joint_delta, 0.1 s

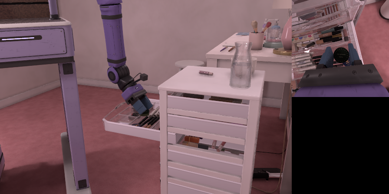R joints -77 87 7 91 -134 46 -14, 404 539 107, 55 42 -72, 65 -76 5, 43. Camera 1371 211 504, -89 31 -32, 33 94 -3

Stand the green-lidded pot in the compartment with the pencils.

R501515500484496498501495
